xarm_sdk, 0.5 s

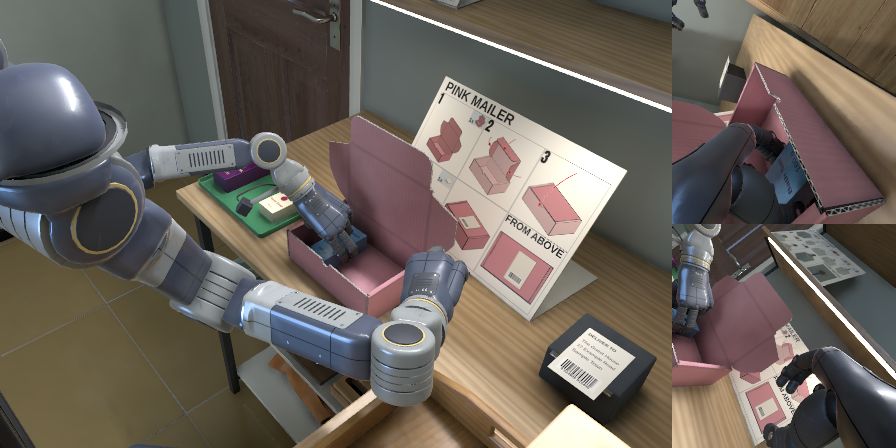R 478 -326 188, 60 14 -79, 58 60 55, 43, tips 15 18 124, 23 76 125, 6 76 125, -10 40 66, -21 39 59. L 548 -19 28, 41 0 -91, 1 100 0, 46, tips 15 -16 124, 24 -77 125, 6 -76 125, -10 -43 56, -22 -42 51. Base. Camera 5 -684 789, 49 60 -63, 77 -63 -1
right.set_servo_cartesian([478.5, -326.3, 188.3, 144.9, 16.2, 124.5])
right.set_gripper_position(384)
right.move_thumb(15.1, 17.7, 124.3)
right.move_index(23.4, 76.1, 125.0)
right.move_middle(6.1, 75.9, 125.4)
right.move_ring(-9.7, 40.2, 66.4)
right.move_little(-21.2, 39.2, 59.4)
left.set_servo_cartesian([547.7, -19.4, 28.2, 179.8, 24.0, 179.6])
left.set_gripper_position(404)
left.move_thumb(15.5, -15.8, 124.4)
left.move_index(24.0, -76.6, 125.4)
left.move_middle(6.2, -76.2, 125.3)
left.move_ring(-10.3, -42.7, 56.3)
left.move_little(-22.1, -41.5, 50.8)
base.move(0.0, 0.0, 0.0)

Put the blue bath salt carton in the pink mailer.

right.set_servo_cartesian([478.6, -326.2, 188.3, 144.9, 16.2, 124.5])
right.set_gripper_position(385)
right.move_thumb(15.2, 17.7, 124.4)
right.move_index(23.5, 76.5, 125.2)
right.move_middle(6.0, 76.1, 125.4)
right.move_ring(-9.8, 40.6, 66.3)
right.move_little(-20.7, 39.2, 59.4)
left.set_servo_cartesian([547.7, -19.4, 28.0, 179.8, 24.1, 179.6])
left.set_gripper_position(491)
left.move_thumb(15.5, -11.5, 124.6)
left.move_index(23.9, -82.0, 125.4)
left.move_middle(6.3, -81.6, 125.3)
left.move_ring(-10.2, -41.7, 57.8)
left.move_little(-21.4, -41.0, 52.7)
